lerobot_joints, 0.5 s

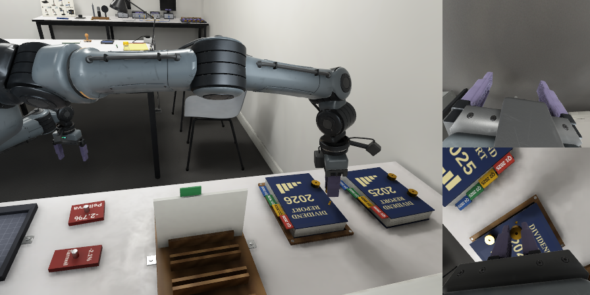R joints 43 104 -73 50 -66 17 -39, 125 -899 846, -2 -20 -98, -99 11 0, 23. L joints 16 -7 -22 81 -6 -99 28, 490 44 635, 0 0 -100, 0 -100 0, 94. Torso joints 292. Base. Camera -473 -604 1310, 86 1 -52, 5 -100 5
{"right_j1.pos": 43.3, "right_j2.pos": 103.6, "right_j3.pos": -72.7, "right_j4.pos": 50.0, "right_j5.pos": -65.6, "right_j6.pos": 16.9, "right_j7.pos": -38.7, "right_grip.pos": 25, "left_j1.pos": 16.0, "left_j2.pos": -7.5, "left_j3.pos": -21.7, "left_j4.pos": 80.9, "left_j5.pos": -5.5, "left_j6.pos": -98.6, "left_j7.pos": 28.3, "left_grip.pos": 100, "t1.pos": 291.5, "forward.pos": 0.0, "left.pos": 0.0, "turn_left.pos": 0.0}

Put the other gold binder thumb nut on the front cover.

{"right_j1.pos": 41.2, "right_j2.pos": 100.1, "right_j3.pos": -72.5, "right_j4.pos": 44.1, "right_j5.pos": -64.5, "right_j6.pos": 18.6, "right_j7.pos": -40.8, "right_grip.pos": 1, "left_j1.pos": 16.0, "left_j2.pos": -7.5, "left_j3.pos": -21.7, "left_j4.pos": 80.9, "left_j5.pos": -5.5, "left_j6.pos": -98.6, "left_j7.pos": 28.3, "left_grip.pos": 100, "t1.pos": 291.5, "forward.pos": 0.2, "left.pos": 0.0, "turn_left.pos": 0.0}
